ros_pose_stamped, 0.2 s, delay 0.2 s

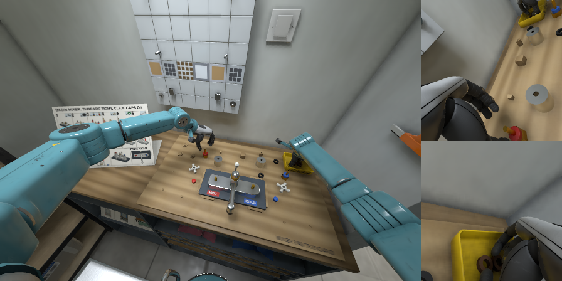R 677 -279 23, 0 0 -100, 71 -70 0, 15, tips 17 25 107, 18 66 108, 6 44 65. L 621 168 93, 0 0 -100, -79 61 0, 42, tips 15 -18 124, 24 -75 125, 6 -75 125. Base. Camera 146 20 578, 72 18 -67, 24 -97 0
right_pose: {position: {x: 0.6770, y: -0.2787, z: 0.0235}, orientation: {x: -0.923, y: -0.385, z: -0.001, w: 0.001}}
right_gripper: {position: 0.0147}
right_thumb: {thumb_x: 0.0167, thumb_y: 0.0253, thumb_z: 0.1066}
right_index: {index_x: 0.0177, index_y: 0.0660, index_z: 0.1079}
right_middle: {middle_x: 0.0062, middle_y: 0.0440, middle_z: 0.0654}
left_pose: {position: {x: 0.6209, y: 0.1677, z: 0.0930}, orientation: {x: -0.441, y: 0.897, z: 0.000, w: 0.000}}
left_gripper: {position: 0.0418}
left_thumb: {thumb_x: 0.0147, thumb_y: -0.0183, thumb_z: 0.1242}
left_index: {index_x: 0.0238, index_y: -0.0749, index_z: 0.1254}
left_middle: {middle_x: 0.0063, middle_y: -0.0753, middle_z: 0.1253}
base: {forward: 0.0000, left: 0.0000, turn_left: 0.000}

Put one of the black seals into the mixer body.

right_pose: {position: {x: 0.6723, y: -0.2705, z: 0.0599}, orientation: {x: -0.902, y: -0.432, z: -0.002, w: 0.001}}
right_gripper: {position: 0.0199}
right_thumb: {thumb_x: 0.0162, thumb_y: 0.0222, thumb_z: 0.1066}
right_index: {index_x: 0.0168, index_y: 0.0708, index_z: 0.1080}
right_middle: {middle_x: 0.0062, middle_y: 0.0438, middle_z: 0.0734}
left_pose: {position: {x: 0.6206, y: 0.1679, z: 0.0932}, orientation: {x: -0.441, y: 0.897, z: 0.000, w: 0.001}}
left_gripper: {position: 0.0419}
left_thumb: {thumb_x: 0.0149, thumb_y: -0.0184, thumb_z: 0.1243}
left_index: {index_x: 0.0238, index_y: -0.0746, index_z: 0.1253}
left_middle: {middle_x: 0.0063, middle_y: -0.0752, middle_z: 0.1252}
